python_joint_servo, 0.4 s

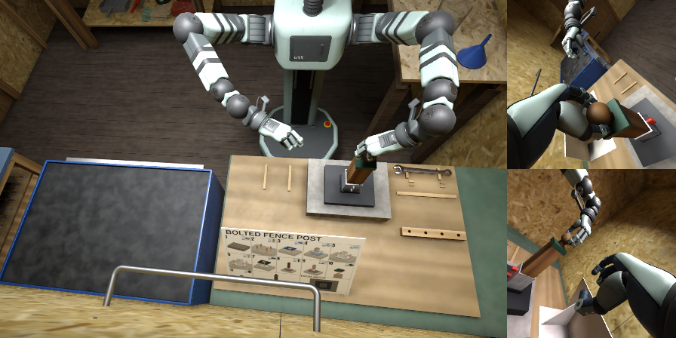R joints 139 37 39 101 -15 -14 -60, 563 -40 357, 31 53 -79, 39 69 61, 20, tips 14 17 90, 14 62 92, 5 36 62, -8 34 56. L joints 138 23 30 59 0 -76 -74, 578 175 364, 0 0 -100, -17 99 0, 40, tips 13 -12 105, 20 -64 105, 5 -64 105, -8 -34 48. Torso joints 707. Base. Camera 960 -54 1136, -38 -12 -92, -9 99 -9
right.servo_j([2.422, 0.654, 0.672, 1.763, -0.256, -0.238, -1.040])
right.gripper.move(0.020)
right.move_thumb(0.014, 0.017, 0.090)
right.move_index(0.014, 0.062, 0.092)
right.move_middle(0.005, 0.036, 0.062)
right.move_ring(-0.008, 0.034, 0.056)
left.servo_j([2.404, 0.396, 0.516, 1.028, -0.003, -1.329, -1.289])
left.gripper.move(0.040)
left.move_thumb(0.013, -0.012, 0.105)
left.move_index(0.020, -0.064, 0.105)
left.move_middle(0.005, -0.064, 0.105)
left.move_ring(-0.008, -0.034, 0.048)
torso.move(0.707)
base.move(0.000, 0.000, 0.000)

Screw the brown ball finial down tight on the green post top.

right.servo_j([2.422, 0.655, 0.672, 1.762, -0.257, -0.240, -1.041])
right.move_thumb(0.014, 0.016, 0.090)
right.move_middle(0.005, 0.037, 0.062)
right.move_ring(-0.008, 0.034, 0.055)
left.servo_j([2.584, 0.423, 0.473, 1.314, 0.197, -0.948, -1.022])
left.gripper.move(0.046)
left.move_thumb(0.012, -0.009, 0.104)
left.move_index(0.020, -0.069, 0.105)
left.move_middle(0.005, -0.069, 0.105)
